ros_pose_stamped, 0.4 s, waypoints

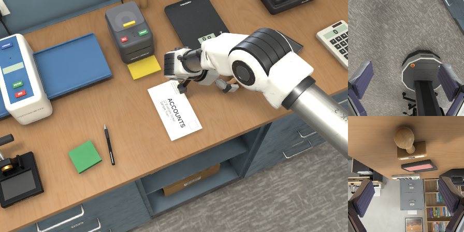R 493 -606 89, -55 -52 -65, 69 -73 0, 96. L 680 247 138, 0 0 -100, 0 -100 0, 96. Camera 405 4 1033, 18 -40 -90, -93 -36 -3
right_pose: {position: {x: 0.4929, y: -0.6064, z: 0.0895}, orientation: {x: 0.845, y: 0.337, z: -0.386, w: 0.154}}
right_gripper: {position: 0.0956}
left_pose: {position: {x: 0.6801, y: 0.2472, z: 0.1384}, orientation: {x: -1.000, y: 0.000, z: 0.001, w: 0.001}}
left_gripper: {position: 0.0960}

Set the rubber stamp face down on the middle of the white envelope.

right_pose: {position: {x: 0.4907, y: -0.6081, z: 0.0766}, orientation: {x: 0.792, y: 0.354, z: -0.454, w: 0.202}}
right_gripper: {position: 0.0960}
left_pose: {position: {x: 0.6799, y: 0.2469, z: 0.1385}, orientation: {x: -1.000, y: 0.000, z: 0.000, w: 0.000}}
